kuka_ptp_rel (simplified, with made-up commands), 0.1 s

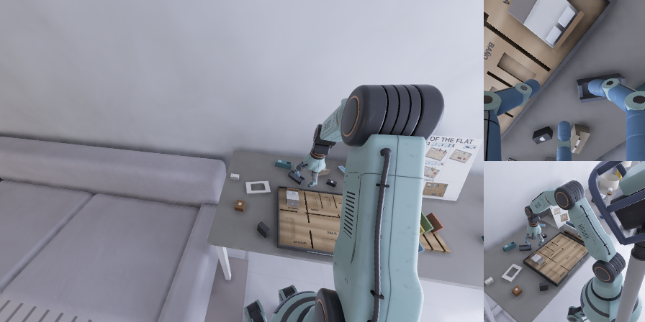R joints 35 30 97 7 45 -18, 413 -296 90, 1 -1 -100, 94 -35 1, 67, tips 0 -42 147, 36 21 146, -36 21 146. Torso joints 260. Base. Camera 50 181 692, 67 -26 -69, -36 -93 0

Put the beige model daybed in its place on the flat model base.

PTP_REL {A1 1.21, A2 2.61, A3 -4.94, A4 0.27, A5 2.43, A6 -2.70}
GRIP(67.2)
